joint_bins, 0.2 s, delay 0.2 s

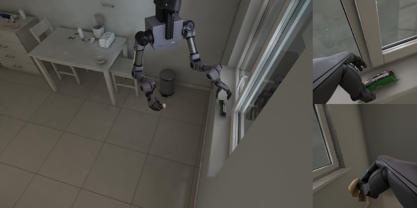R joints 1 15 115 11 -39 56, 579 -298 345, 65 51 -56, 74 -58 34, 0, tips 16 32 124, 20 44 123, 5 40 121, -11 47 122, -28 48 109. L joints 37 -1 88 156 82 -127, 698 205 347, 36 -12 -93, -60 -79 -13, 69, tips 15 -4 124, 24 -89 126, 5 -89 126, -15 -89 122, -37 -89 109. Torso joints 559. Base. Camera 1412 -724 1565, -57 26 -78, 42 91 -1

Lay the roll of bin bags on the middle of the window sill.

128 128 128 128 128 128 0 128 128 128 128 128 128 128 128 128 128 128 128 128 128 128 106 128 160 129 118 142 183 128 128 128 128 128 128 128 128 128 128 128 128 128 128 128 128 128 128 128
